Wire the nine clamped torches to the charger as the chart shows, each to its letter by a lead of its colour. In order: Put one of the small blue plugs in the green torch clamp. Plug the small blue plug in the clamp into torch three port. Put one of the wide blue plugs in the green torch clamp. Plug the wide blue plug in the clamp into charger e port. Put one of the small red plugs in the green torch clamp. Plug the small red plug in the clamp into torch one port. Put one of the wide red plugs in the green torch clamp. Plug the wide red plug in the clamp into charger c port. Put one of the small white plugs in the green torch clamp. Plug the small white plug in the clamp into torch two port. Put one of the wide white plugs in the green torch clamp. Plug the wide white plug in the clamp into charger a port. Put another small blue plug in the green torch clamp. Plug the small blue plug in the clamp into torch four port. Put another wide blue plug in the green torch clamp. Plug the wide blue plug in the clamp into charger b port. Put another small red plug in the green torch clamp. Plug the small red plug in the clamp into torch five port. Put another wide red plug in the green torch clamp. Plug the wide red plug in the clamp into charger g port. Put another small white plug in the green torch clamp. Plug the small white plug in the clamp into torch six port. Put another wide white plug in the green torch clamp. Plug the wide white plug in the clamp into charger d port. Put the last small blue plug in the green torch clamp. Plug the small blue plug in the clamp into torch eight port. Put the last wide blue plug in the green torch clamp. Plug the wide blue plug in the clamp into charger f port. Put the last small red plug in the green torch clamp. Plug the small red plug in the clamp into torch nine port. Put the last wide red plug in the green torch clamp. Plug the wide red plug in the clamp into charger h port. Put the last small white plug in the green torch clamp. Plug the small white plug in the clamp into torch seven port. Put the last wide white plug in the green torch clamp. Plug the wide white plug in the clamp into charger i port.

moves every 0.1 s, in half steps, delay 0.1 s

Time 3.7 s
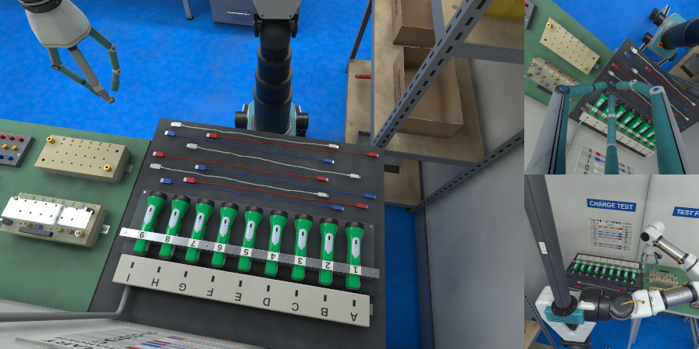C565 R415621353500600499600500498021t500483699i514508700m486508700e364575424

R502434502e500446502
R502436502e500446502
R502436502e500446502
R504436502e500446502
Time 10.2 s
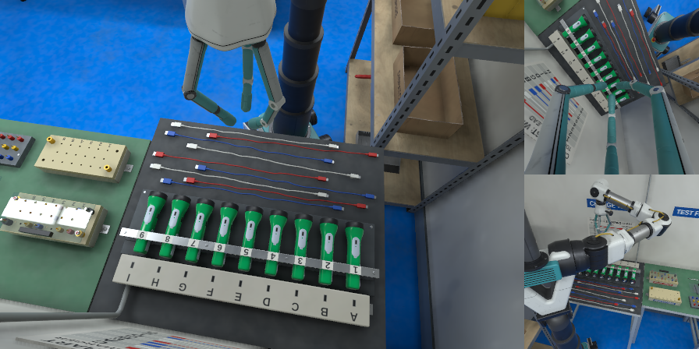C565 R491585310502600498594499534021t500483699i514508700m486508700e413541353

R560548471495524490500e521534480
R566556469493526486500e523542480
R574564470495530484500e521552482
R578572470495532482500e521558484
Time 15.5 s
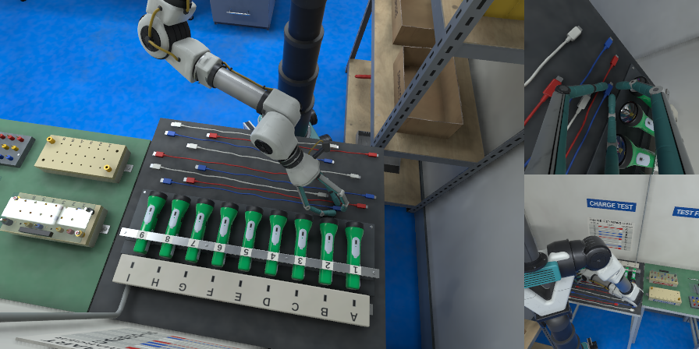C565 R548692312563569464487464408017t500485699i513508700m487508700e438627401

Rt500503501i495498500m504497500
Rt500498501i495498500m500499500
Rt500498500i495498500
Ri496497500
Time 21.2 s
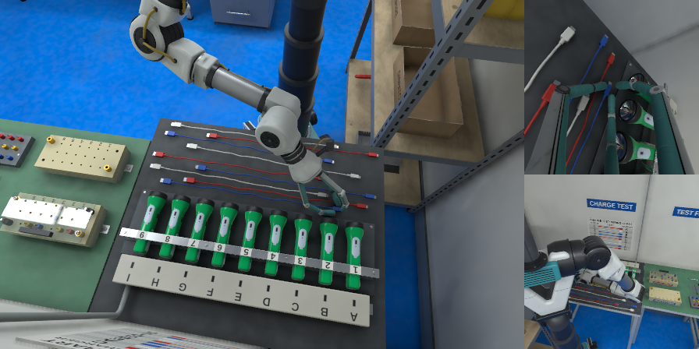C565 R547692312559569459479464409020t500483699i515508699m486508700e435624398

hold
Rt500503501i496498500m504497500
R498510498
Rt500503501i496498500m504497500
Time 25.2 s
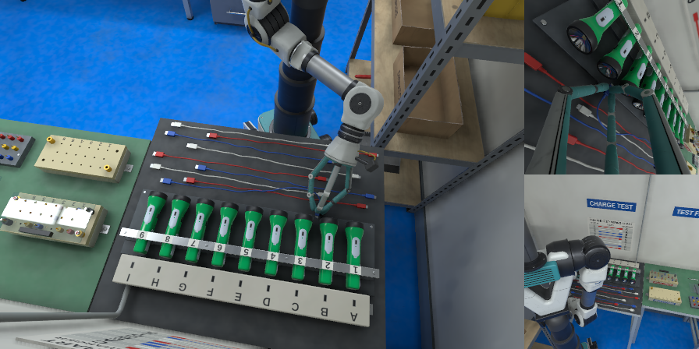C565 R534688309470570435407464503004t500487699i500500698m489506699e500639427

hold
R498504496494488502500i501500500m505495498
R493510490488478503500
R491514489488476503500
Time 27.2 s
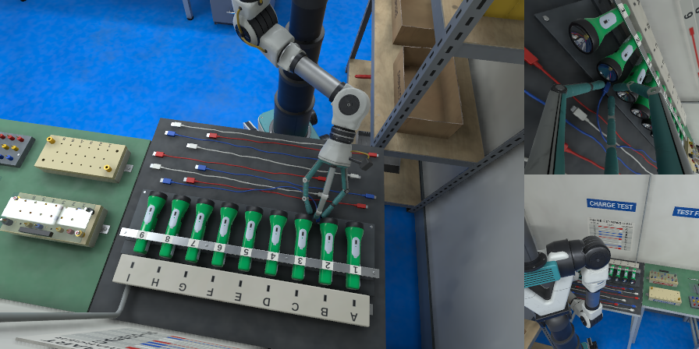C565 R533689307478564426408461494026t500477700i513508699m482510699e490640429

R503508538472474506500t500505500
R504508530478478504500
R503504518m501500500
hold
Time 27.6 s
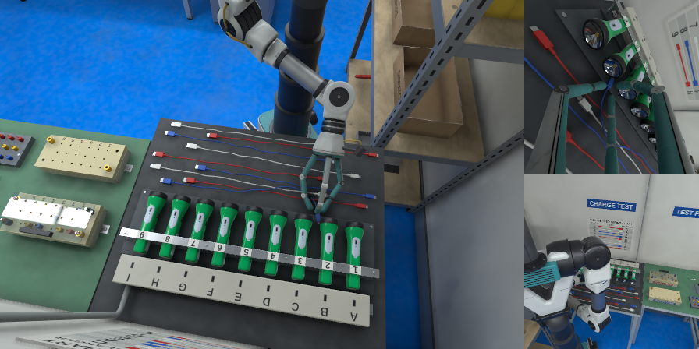C565 R534690311485554417410458489023t500482699i515509699m484509699e481639432

hold
hold
hold
R498504500500486502500t500502500i499499500m501499500
R498512496502474502500t500506498i494496498m507496498
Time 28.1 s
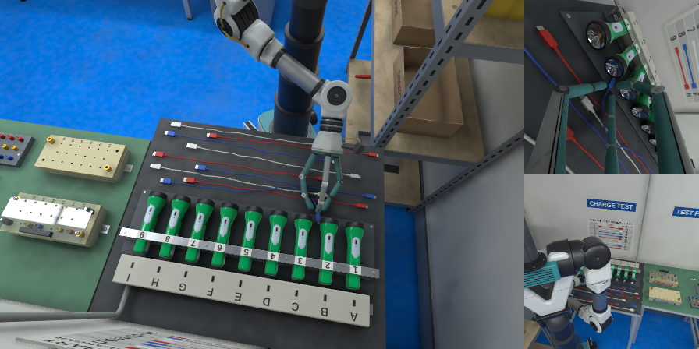C565 R534690312487553416410458488023t500482699i515509699m484509699e479639433

R496518496502474502500t500501500i500499500m501500500
R498518496500482500500t500504499i495497499m505498499
R500512498t500499501i501501501m498501501
R502506500t500502499i497499499m503498499
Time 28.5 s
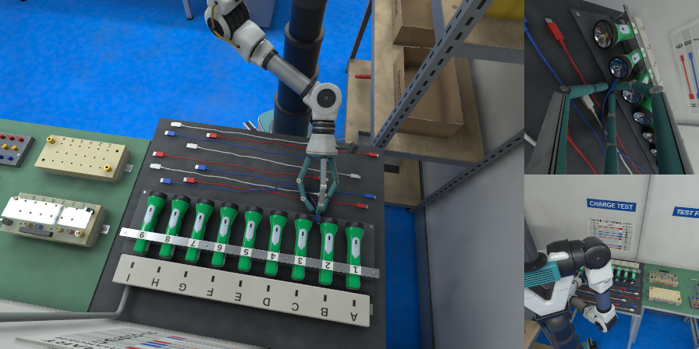C565 R534692311496554416413457477016t500485699i512507698m488507698e472639432

Rt500497501i502502501m497501501
Rt500499501i500500501m499499501
Rt500501502i499499502m501499502
Ri497498500m501498501
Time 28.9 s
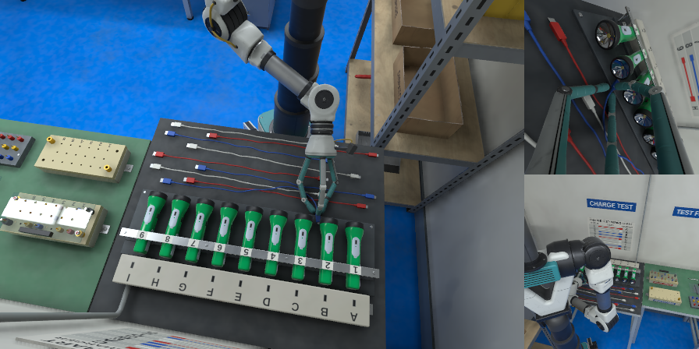C565 R534693311497553415413457476012t500488698i512507699m490507699e471639432

Rt500503501i496497500m503497501
Rt500504500i495497500m504496500
Rt500505500i499500500m504497500
Rt500505500i500500499m500499499
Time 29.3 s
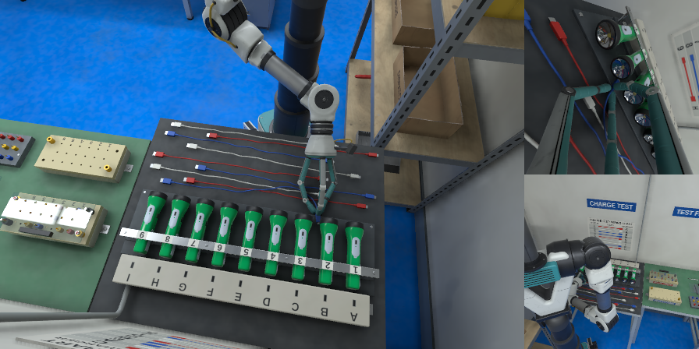C565 R534693311497553415413457476005t500492699i510505700m493505700e471639432

Rt500501500i496499499m502498499
Rt500505498i490495497m507495497
Rt500508496i485492495m512492495
Rt500510496i484491494m514491494
R502494506
R503488514
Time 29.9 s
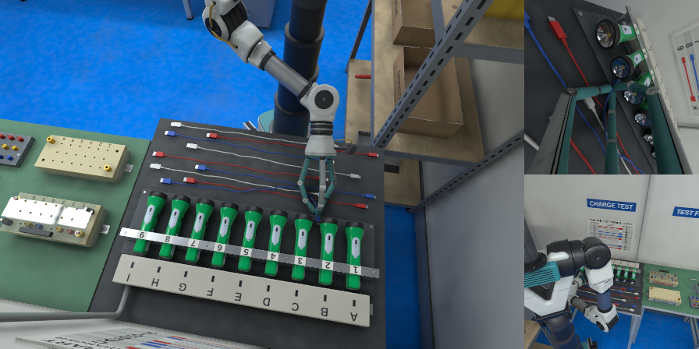C565 R534693311497553415413457476003t500495699i510505700m494504699e471639432

R503482520e491498511
R504476524
R504474526
R506472526t500506497i490495496m509494496
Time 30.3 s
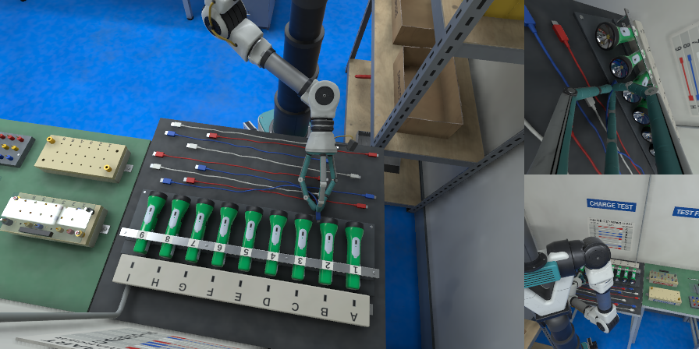C565 R534691313497553415413457476001t500495699i507504699m495504699e471638433

R505478520
R503484512
Rt500507498m510494496
hold
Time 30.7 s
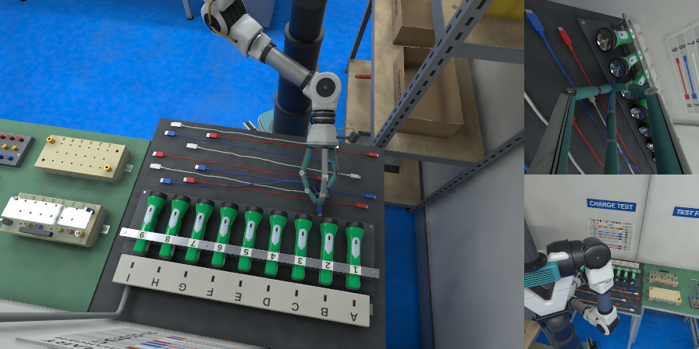C565 R535688316497553415413457476001t500494699i507503699m494504699e470638436

hold
hold
R496476502509490507500
R492454503517478515500
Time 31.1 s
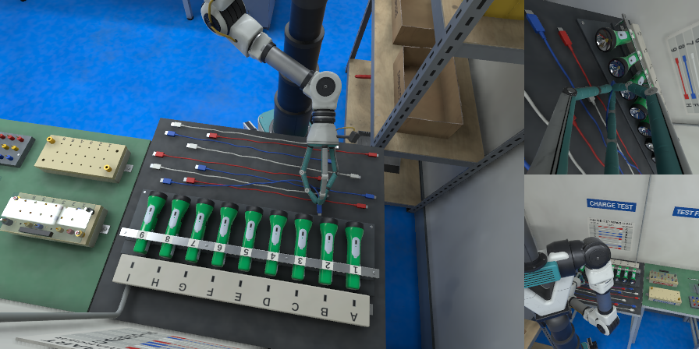C565 R535687316497553415413457476001t500494699i507503699m494504699e470638436

R490436505524470520500e456496479
R488430505526466524500e453496463
R490430501528464524500t500508497i489494495m512493495
R488434497528464526500t500509497i487493495m513492495
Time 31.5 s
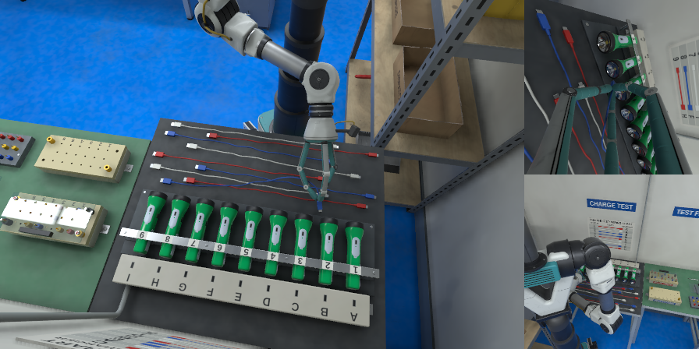C565 R533680317503561421421453461001t500494699i507503699m494504699e465637434

R487438489528464526500t500510496m514492494
R485444483528464526500
R482446475528464524500e472494396
R482448471528464524500
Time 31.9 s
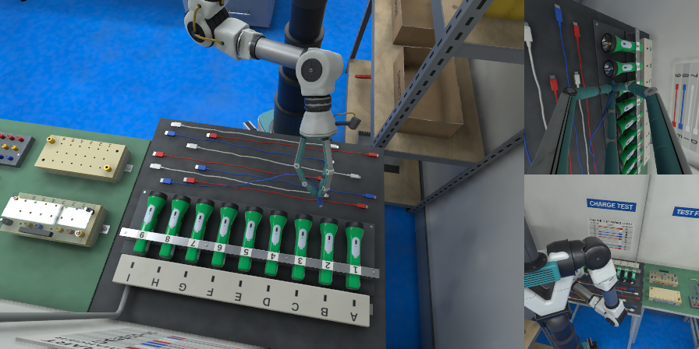C565 R531671316508573432437451440000t500495699i507503699m494504699e460637423

R480450467528462526500
R482452467528462526500t500508497i489495495m512493495
R481456465528462526500t500509497i487494495m513492495
R481462465526464526500t500508497i489494495m512493495
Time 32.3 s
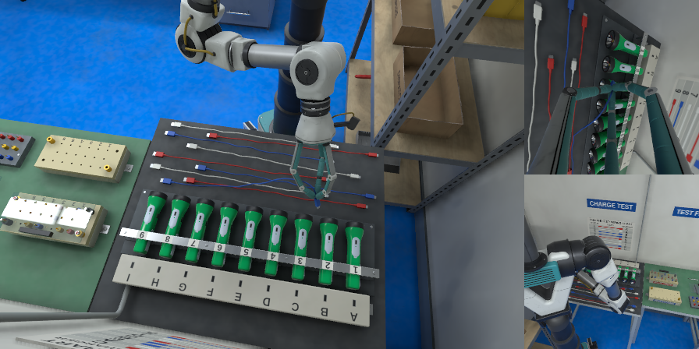C565 R528665312510583445457454422000t500495699i507503699m494504700e457636406

R483474461524462526500t500506498i491496497m510494496
R483484459520462527500
R483494457518460525500
R485502455516458525500
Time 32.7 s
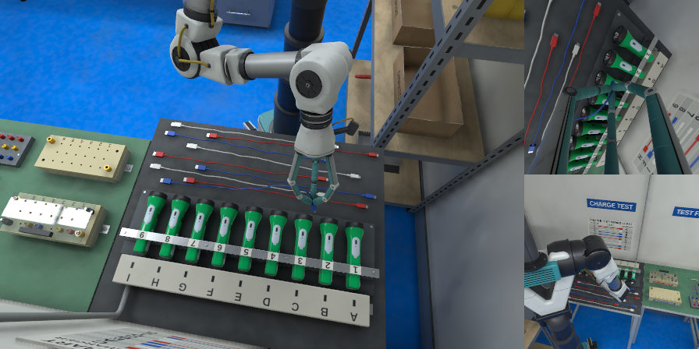C565 R525661306507591459480461410001t500494699i507503699m494504700e456632389

R485508455516458525500
R487510455516458525500
R489512457518462525500
R493516458522466524500
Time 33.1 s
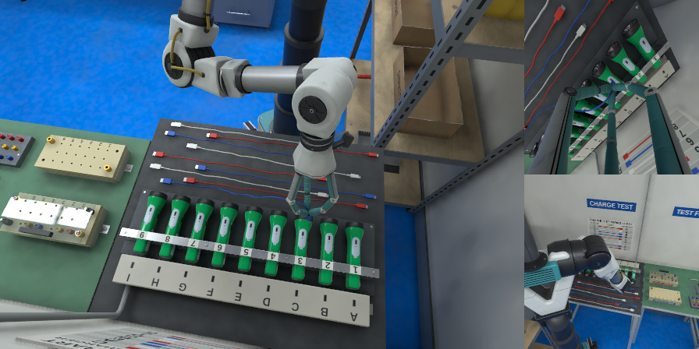C565 R522663300503595468506468406001t500494699i507503699m494504700e455627377

R497520464528472524500
R504526468532476526500
R508530471536480525500
R510528475536482525500
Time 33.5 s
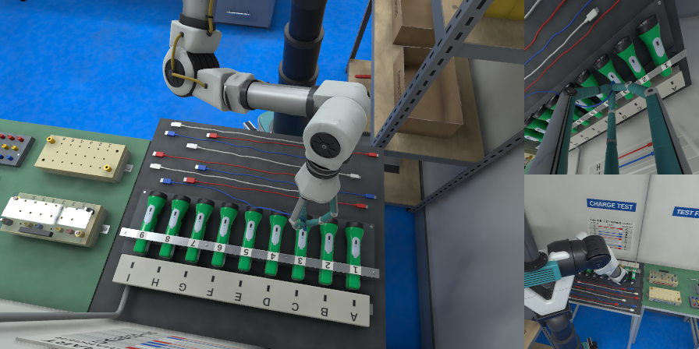C565 R521666294494598481526483405001t500494699i507503699m494504700e460622366

R509520483527488518500
hold
hold
hold
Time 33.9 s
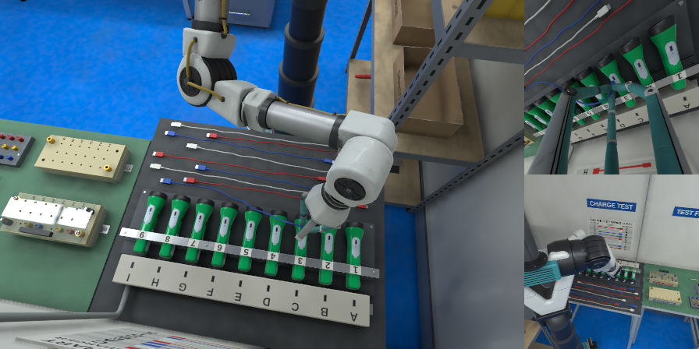C565 R521671292484599497534502406001t500494699i507503699m494504700e469617357

hold
hold
R504504504500506502500
R504510506500512502500
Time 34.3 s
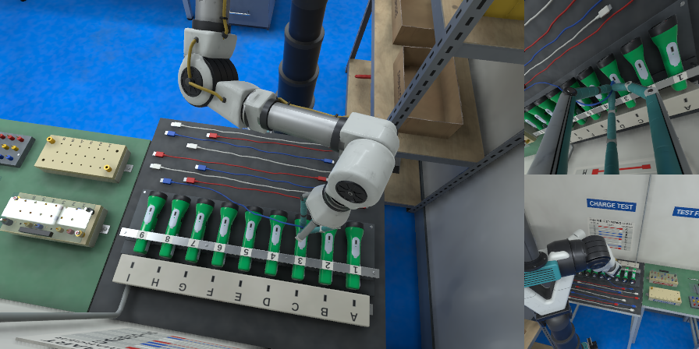C565 R521671292484599497534503406001t500494699i507503699m494504700e469617357

R506512506
hold
R502502504
hold
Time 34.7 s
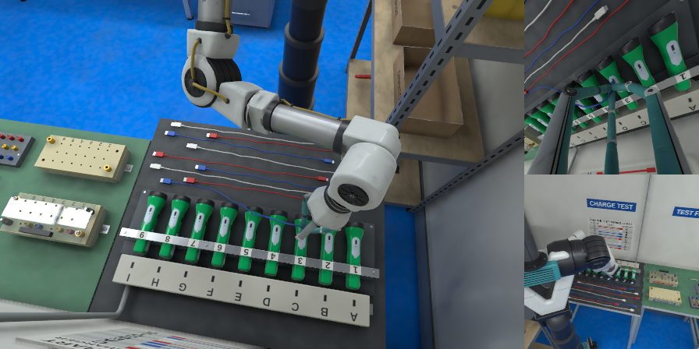C565 R522672292483599498530503405001t500494699i507503699m494504700e471618357

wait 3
R500500504
R500502504
R500506502
R500510504
R498512504500500498500
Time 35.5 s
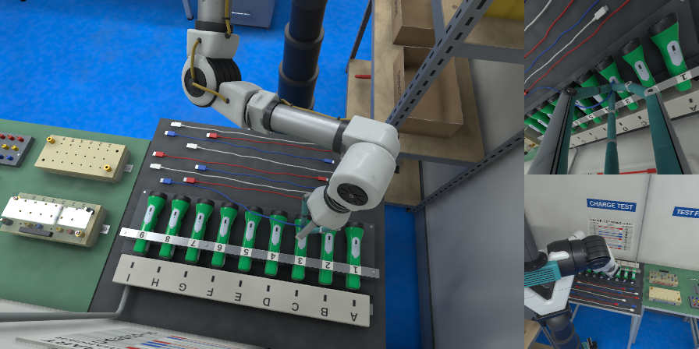C565 R522673292483599498529503404001t500494699i507503699m494504700e471618358

R498514506500500496500t500508497i489495496m511493495
R496518506502500494500t500509497i488494495m512492495
R496520506t500510496i487493494m514492494
R498522506
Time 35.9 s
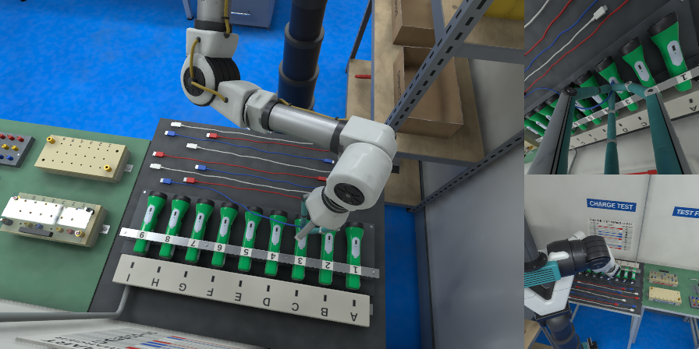C565 R522674292485599498529502404000t500495699i507503699m494504699e470619358

Re490500503
R500518506
hold
hold
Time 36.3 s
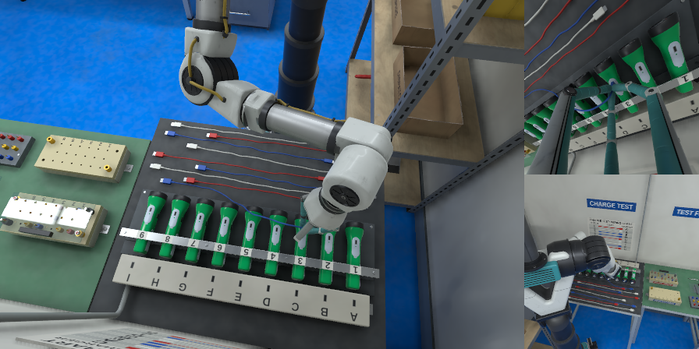C565 R522675292486599498529502404000t500495698i506503698m493504699e469619359

hold
R500504504t500508497i489494496m513492494
R500498502i489495497m513493495
R500496502t500504498i493497498m508495496
Rt500497500i501501500m500500499
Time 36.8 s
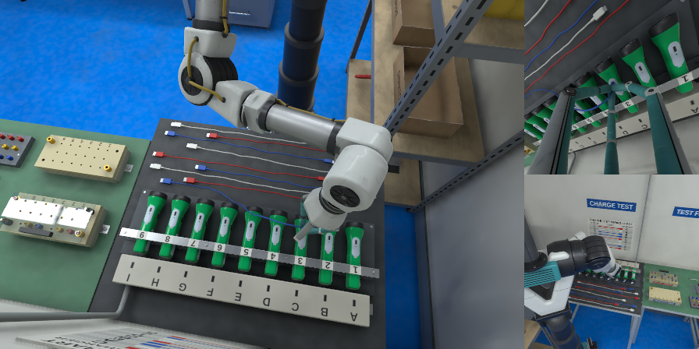C565 R522675292486599498529503404001t500494698i507503699m494504699e469618358

Rt500492501i505504501m495503500
Rt500491501i506504501m494504500
Rt500494501i505504501m494504501
Ri502501500m498502500
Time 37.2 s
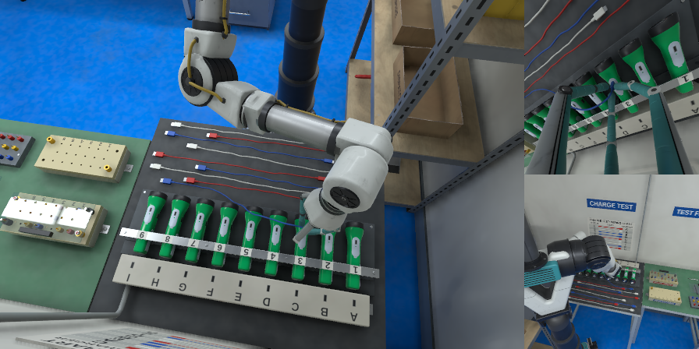C565 R522675292486599499529503404014t500486699i512507699m489507699e469618358

hold
R502494504498500500500t500499500i501501500m499501500
R504470504496500498500
R506442506492500497500t500498500i502501500m498501500e477486490
R503416510483498493500e447472484
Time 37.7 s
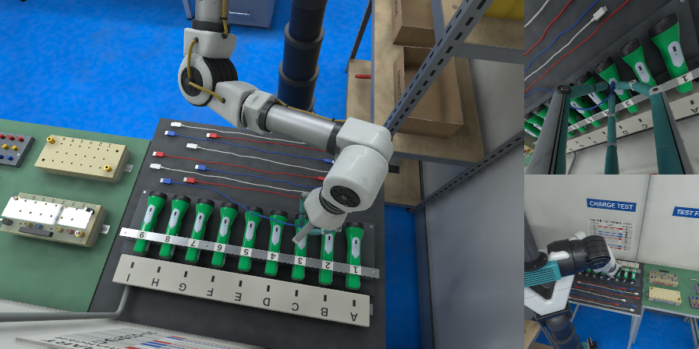C565 R522674292486599498529502404019t500484700i514508699m487508699e469618358

R493408519477494492500t500498500i502501500m498501500e414458482
R468420530473488494500t500498500m498501500e379446489
R443440542476480498500e362444506
R412468555478472504500e350446529
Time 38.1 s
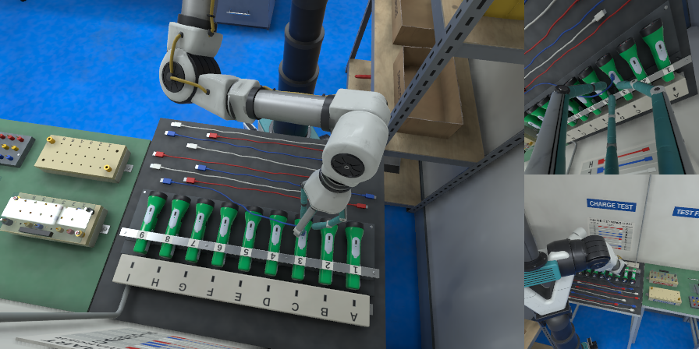C565 R521662293490599487532491406023t500482700i516509699m484509699e458613356

R391490564481466509500
R377504567483462515500
R371512570485462517500
R373516566492462521500
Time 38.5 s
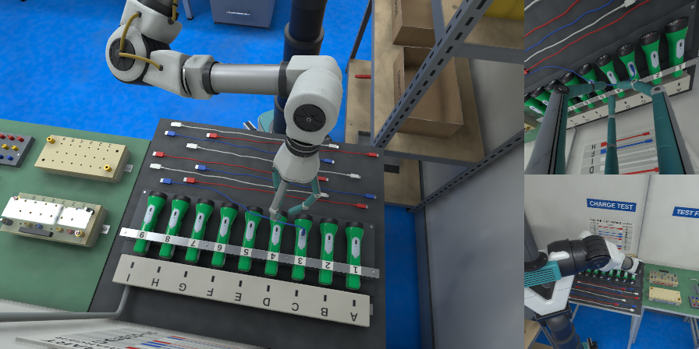C565 R506658301490596474547481414025t500481700i516509700m484510699e435605363

R378518563496462522500
R388520557504462526500
R398522552510464531500
R405524547517466535500
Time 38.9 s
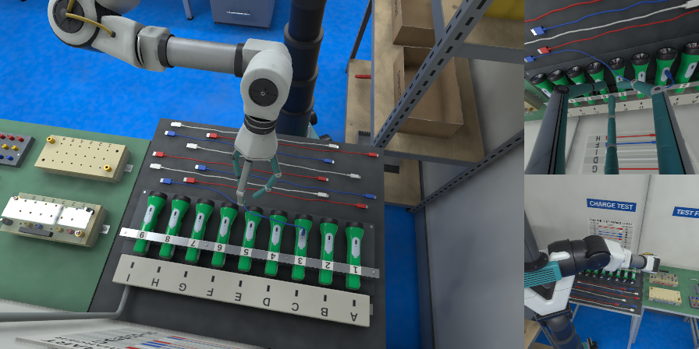C565 R486661310485593467566485426025t500481700i516509700m484510699e415592372

R411524545521468537500
R413524543523468536500
R413526543523468536500
R413526543523468536500
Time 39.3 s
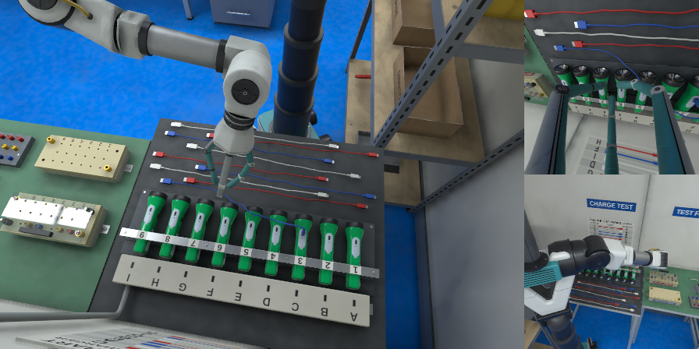C565 R471665317473592472579505439025t500481700i516509700m484510699e408583374

R413526543523468538500
R413526543523468538500
R413526543523468538500
R413528543523468538500
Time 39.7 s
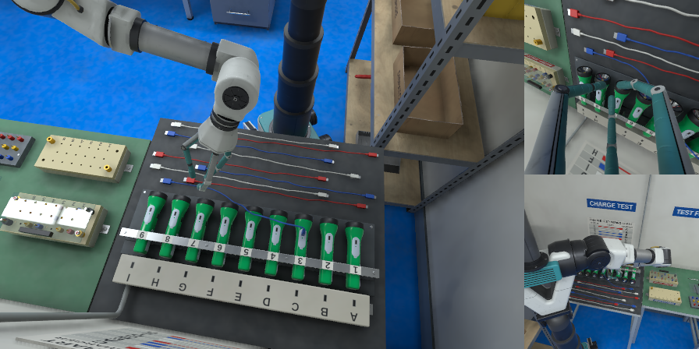C565 R456670324460589478585528456025t500481700i516509700m484510699e405578375

R415528542523468538500
R421532540523470536500
R428536535525470536500
R442542528529474534500
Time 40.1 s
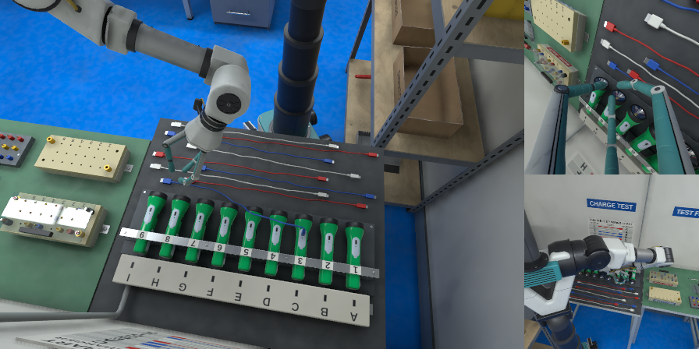C565 R441674330446582480584549475025t500481700i516509700m484510699e404577376

R457550519532476532500
R475556510536480531500
R484558503538482529500
R494544502530488522500
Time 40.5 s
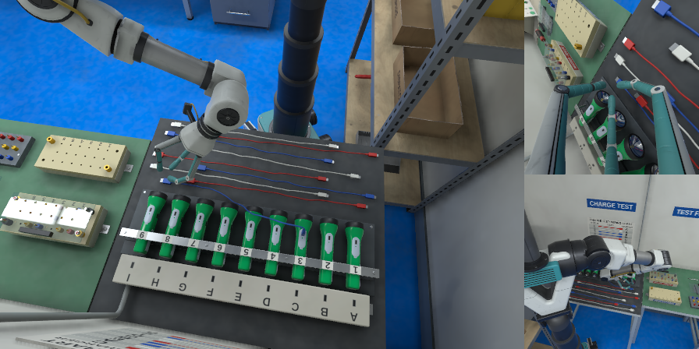C565 R432681334435574485576565496025t500481700i516509700m484510699e407583377

R498524502
R500508502
hold
hold
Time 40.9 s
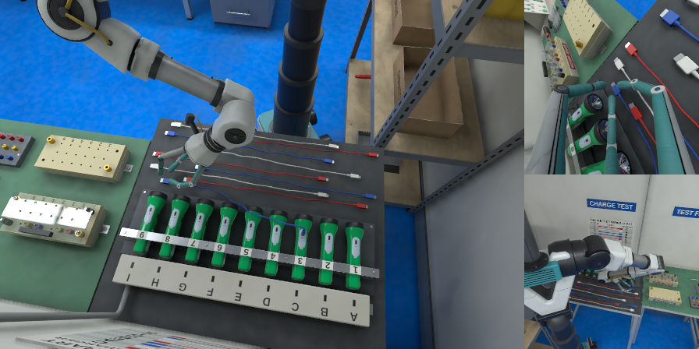C565 R431687335429570491569572509025t500481700i516509700m484510699e412591376

R502498502
R500500500
R494512494500502500500
R487524487500504500500
R487528489
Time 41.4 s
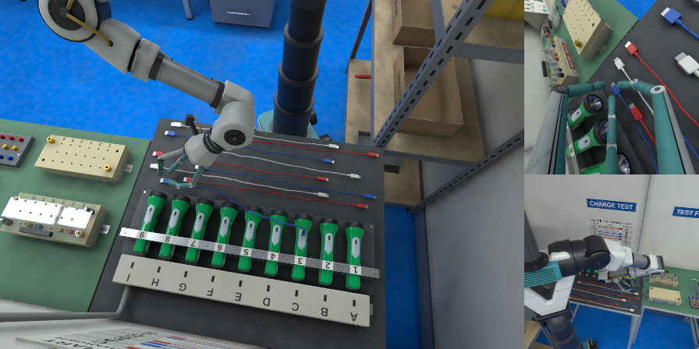C565 R430688334429570491569572509025t500481700i516509700m484510699e412591376

R491526493
R498520498
R500518502
hold
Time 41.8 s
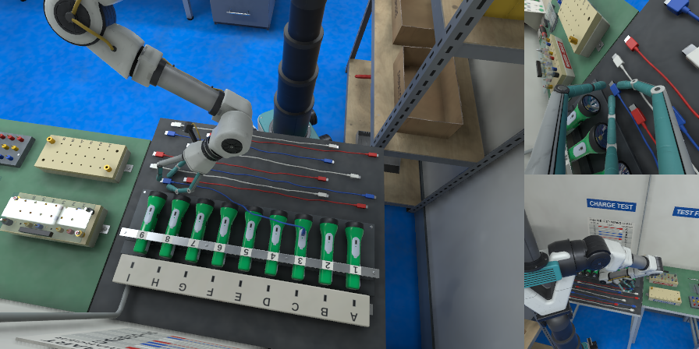C565 R429692332429570492569572508024t500481700i516509699m484509699e413593376

hold
Ri500503501
Rt500503500i498502501m501502501
R498504502t500505500i496501501m503501501
Rt500505500i495501501m504501501
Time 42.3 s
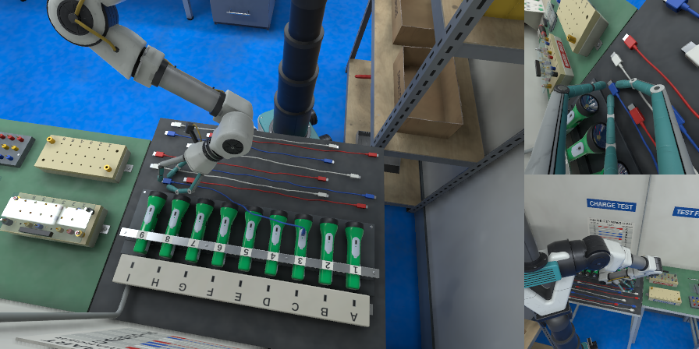C565 R429693332428569492569572508022t500482700i516506699m484507699e414594376

Rt500505500i495500500m504500501
Rt500505500i499503500m504500501
Rt500505500i499503500m500503500
Rt500505500
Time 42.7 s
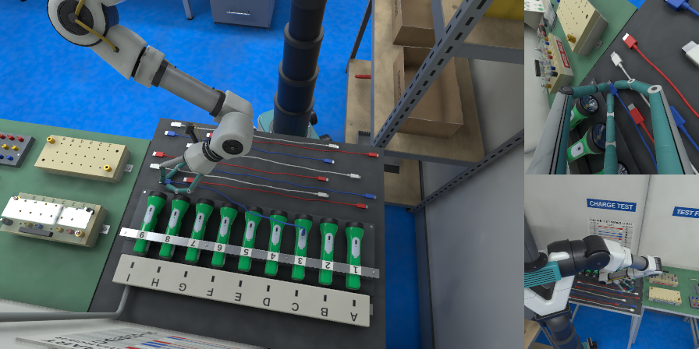C565 R429693332429569492569572508013t500490700i514504699m487504699e414594376

Rt500505500
Rt500505500
Rt500503498i495500499m505500499
Rt500506497i490497497m510497497
Rt500505497
R500500504
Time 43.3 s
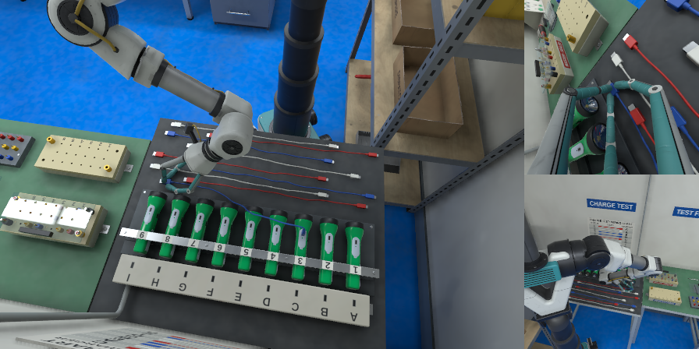C565 R429693332428569492569572508008t500495699i513504699m488504698e414594376

R500492504i491498498m509498498
R502482504500498500500
R506472506500486500500i490498497
R514466505500472500500t500502500
R523468506500460500500i489497497m510497497
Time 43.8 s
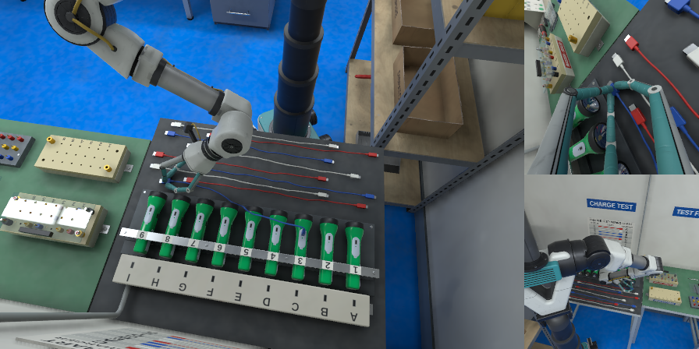C565 R429692332429570491569572509007t500497698i513504699m488505699e413593376

R530472504498454500500t500501500
R536480503498450500500i489498497
R540484501500448500500i490498497
R542488501500446500500
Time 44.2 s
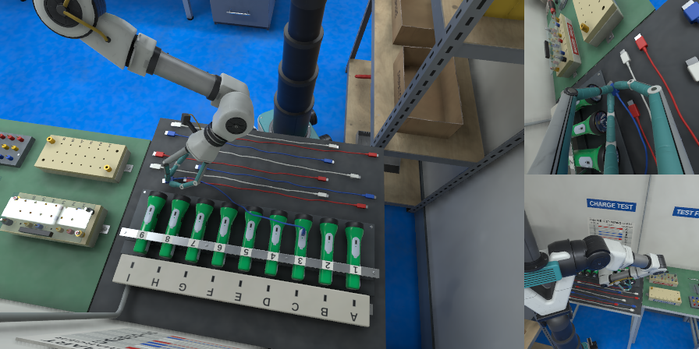C565 R433687331433570475565572524007t500497698i513504699m488505699e410589377

R544488499500446500500
R542488501500446500500
R542490501500446500500i489499497
R542492501500446500500t500501500
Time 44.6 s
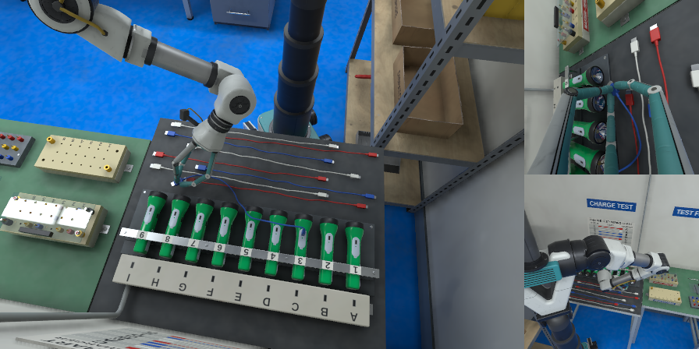C565 R440686330443570457556572542007t500497698i513504699m488505699e408586378

R542492497498446500500i489499496
R542494493498446500500
R541498491500446500500
R541500487500446500500m510498497
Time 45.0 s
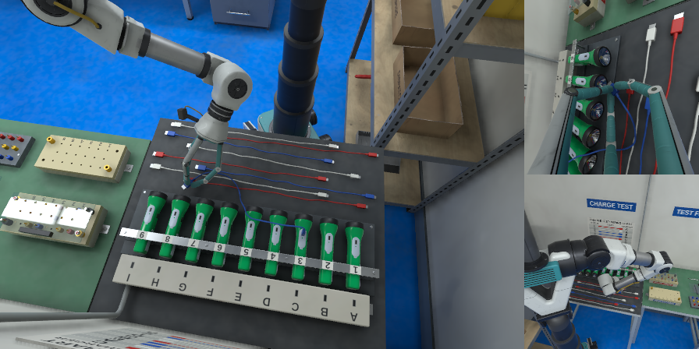C565 R448685328457569442541572556007t500497698i513505699m488505699e406583379

R541504487500446500500
R543506485500446500500
R541506483500446500500
R543506481500446500500
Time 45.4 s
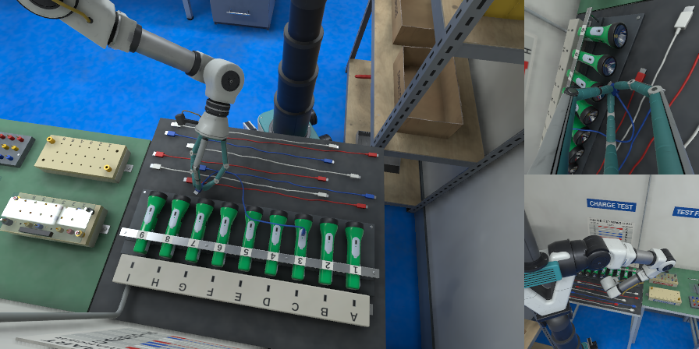C565 R455686325475569432524572565007t500497698i513505699m488505699e404579379

R543506481500446498500
R541506481500446498500
R539506481500448500500
R529504486500462500500m511498497
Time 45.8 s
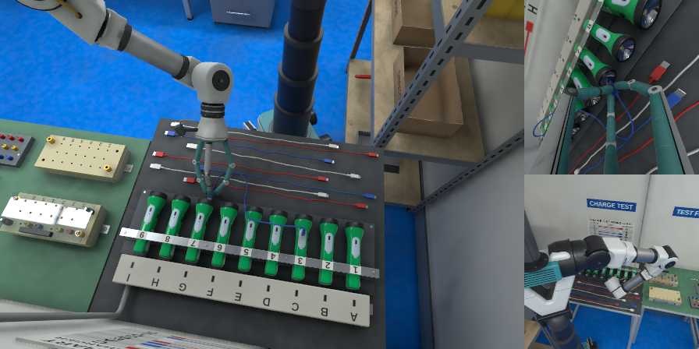C565 R463687321495569428504572569007t500497698i513505699m488505699e402574378

hold
Rm511498496
hold
hold
